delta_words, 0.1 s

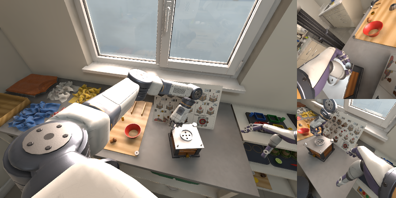R 469 531 278, -43 90 -8, -17 0 99, 96, tips 15 -12 123, 21 106 124, 4 106 125, -13 107 122, -28 104 102. L 149 625 435, 0 100 -1, 67 1 74, 21, tips 16 -28 124, 24 -65 125, 6 -63 125, -10 -43 56, -22 -42 51. Base. Camera 754, 0 69 72, 100 0 0

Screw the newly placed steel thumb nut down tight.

R right 0t500500500i500500500r500500500l500500500 L left 1 away 1 tipaway 1 ccw 26 open 6t500503500i499497500m500497500r500500500l500500500 B500500500
